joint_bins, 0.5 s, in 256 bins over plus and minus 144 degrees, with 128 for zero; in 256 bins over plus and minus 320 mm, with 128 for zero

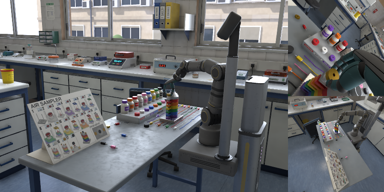R joints 37 -20 6 118 24 51 -38, 389 -118 197, 0 0 -100, 100 -4 0, 21, tips 11 22 104, 17 57 106, 3 56 105. Torso joints 437. Base. Camera -365 1462 606, 50 -83 -24, -86 -52 1

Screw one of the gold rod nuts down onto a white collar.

161 122 167 121 106 140 198 22 129 128 128 128 128 128 128 128 128 128 128 128 128
